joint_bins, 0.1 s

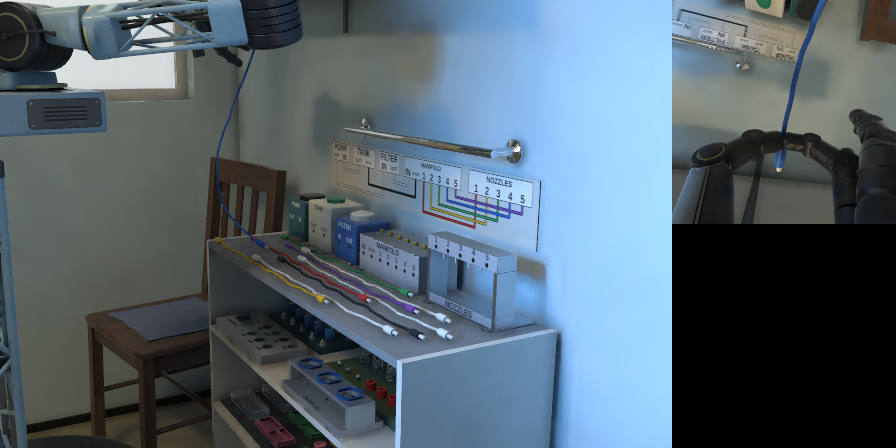R joints 46 87 108 146 43 -105 172, 628 119 515, 89 -2 -45, -4 99 -11, 0, tips 0 -12 158, 30 94 177, 0 6 160, -30 94 177. Torso joints 646. Camera -276 -1701 491, 52 83 -21, 85 -53 0

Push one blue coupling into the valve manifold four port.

134 130 132 128 131 132 125 0 128 128 128 128 128 128 128 128 128 128 128 128 128
